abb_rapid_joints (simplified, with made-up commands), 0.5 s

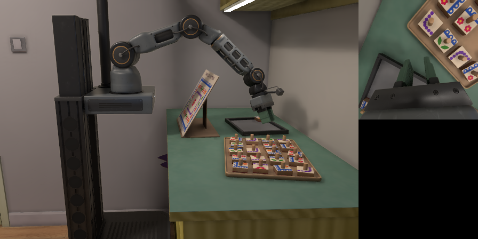R joints 9 62 72 -29 29 59, 669 -142 86, 30 -28 -91, -70 -72 0, 28. Torso joints 587. Base. Camera 247 -1405 406, 4 97 -24, 100 -4 0
MoveAbsJ [9.1,62.3,71.6,-29.0,29.0,58.6], v10, fine, tool0;
g_MoveTo 27.8;
Set_torso [587.2];
Set_base [0.0,0.0,0.0];

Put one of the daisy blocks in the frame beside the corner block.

MoveAbsJ [19.1,66.6,62.9,-29.6,37.1,68.1], v300, fine, tool0;
Set_base [0.1,0.0,0.0];
